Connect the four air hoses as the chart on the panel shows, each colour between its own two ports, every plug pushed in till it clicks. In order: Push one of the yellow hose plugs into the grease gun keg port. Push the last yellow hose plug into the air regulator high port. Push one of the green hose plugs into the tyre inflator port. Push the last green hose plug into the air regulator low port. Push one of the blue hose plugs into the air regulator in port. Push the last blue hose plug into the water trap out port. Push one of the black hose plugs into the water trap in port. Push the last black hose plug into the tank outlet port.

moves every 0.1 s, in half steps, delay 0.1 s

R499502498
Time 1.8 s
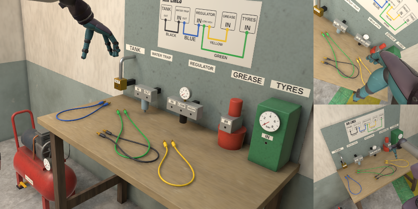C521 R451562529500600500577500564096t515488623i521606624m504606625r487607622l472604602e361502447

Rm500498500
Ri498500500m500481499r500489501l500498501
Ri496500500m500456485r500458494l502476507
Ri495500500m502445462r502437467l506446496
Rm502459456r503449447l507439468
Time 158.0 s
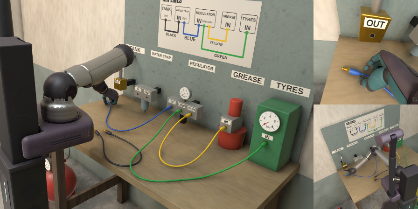C521 R440666676482590539591500540014t516526624i515568625m506543573r491540564l479539558e468573581

Rt499498500i499502500
Rt501509500i501496500m500500499
Rt502518498i502489498m500500497r500500497l501500498
Rt502525494i503481494
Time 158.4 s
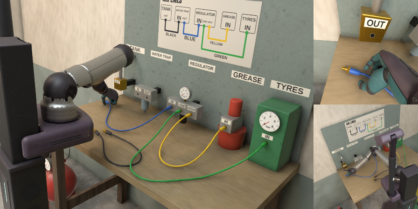C521 R440666676483590539591500541016t515524624i516567625m506543573r490540566l478539559e468573581

Rt501518495i502485495m500500497l501500497
Rt499489503i498511503m500500502r499500502l500500502
Rt498485504i497515504l500500502
R501490494t498484503i497515503r500500502
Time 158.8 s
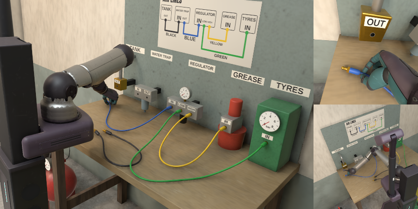C521 R440666676482591539591500541000t516537622i517558623m506543571r490540563l479539557e468574581

R503478488m500500502r500500501l500500501
R506464483r500500501
R507452479t500501500i500499500
R508450477t501503500i501497500
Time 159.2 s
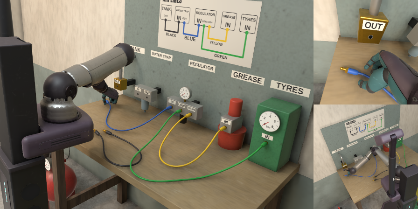C521 R441664675483590539591500540021t514522625i514572626m507543574r490540566l479539560e469571580

R507454479
R506464483t500502500i500498500
R503476488
hold
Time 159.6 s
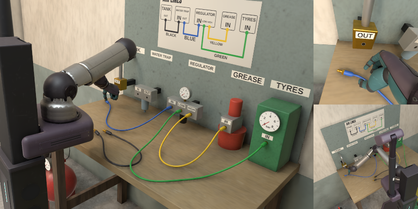C521 R442657672483590539591500540017t515525625i515569626m507543575r490540566l479539560e471566576

hold
hold
R501498496
hold
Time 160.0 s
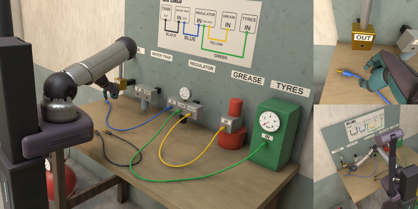C521 R442655671483591539591500541016t515525625i515569626m507543575r490540566l479539560e471564576

hold
hold
hold
hold
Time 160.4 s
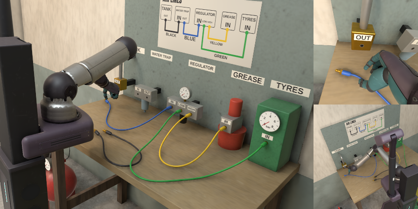C521 R442655671483591539591500540016t515525625i515569626m507543575r490540566l479539560e471564576

hold
hold
hold
hold
